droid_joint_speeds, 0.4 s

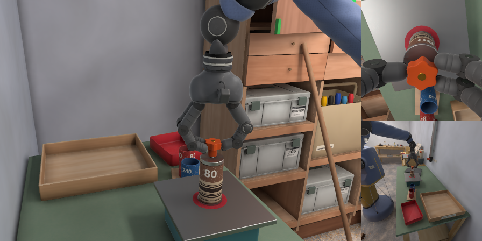R joints 133 18 -111 101 -76 39 164, 699 1 1040, 0 0 -100, 99 11 0, 30, tips 0 -28 159, 15 24 161, -15 26 160. Torso joints 467. Camera 727 656 1338, 7 -94 -34, -100 -8 2

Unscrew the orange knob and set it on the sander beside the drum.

[0.03, 0.00, -0.03, 0.01, 0.03, 0.01, -0.49, 0.93, 0.000, 0.039, -0.018, 0.000, -0.029, -0.014, 0.000, -0.030, -0.014, 0.000]
